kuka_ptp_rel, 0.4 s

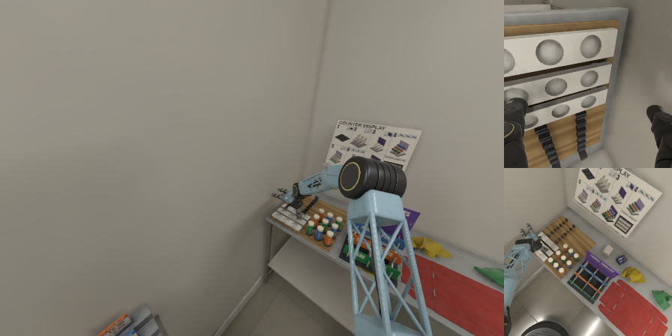R joints 6 48 17 87 -18 16 -32, 951 109 100, 50 15 -85, 52 73 44, 152, tips 0 -93 176, 30 125 157, 0 91 178, -30 125 157. Torso joints 493. Base. Camera 31 218 854, 88 14 -46, 16 -99 0

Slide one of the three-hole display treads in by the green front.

PTP_REL {A1 -0.36, A2 1.23, A3 -0.67, A4 0.18, A5 -0.24, A6 -1.50, A7 0.15}
